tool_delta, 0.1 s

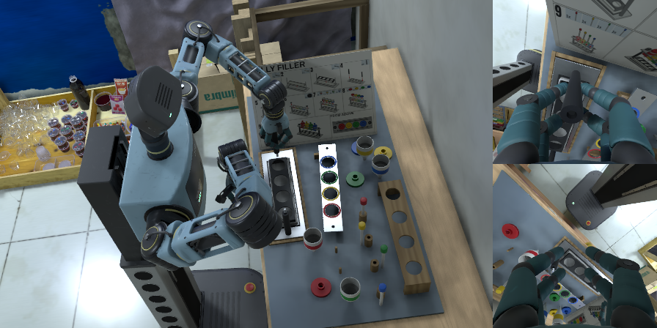R -190 1360 921, 0 100 1, -76 -1 65, 29, tips 18 -23 131, 19 23 131, -19 22 131, -19 -22 131. L -104 1488 1236, -4 100 -3, 94 4 33, 13, tips 18 14 130, 19 -15 130, -19 -5 127, -19 6 128. Base. Camera 1601, -11 79 61, 99 14 0

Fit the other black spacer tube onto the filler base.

R500500500500500500501t500500500i500500500m500500500r500500500 L501500521499500500487t500488495i500520491m500509495r500491495 B500500500
